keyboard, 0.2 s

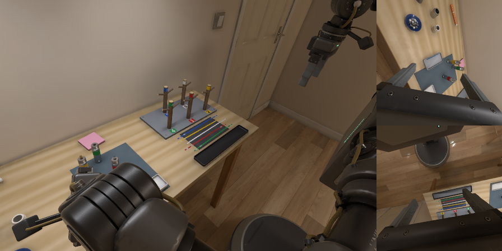R 419 240 597, 0 100 0, -70 0 -71, 110. L -193 441 240, -47 76 45, -15 -57 80, 110. Camera 636, 7 63 78, 99 -12 0

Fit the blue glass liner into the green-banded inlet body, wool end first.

L> a11 f25 w16 k5 e9 j6
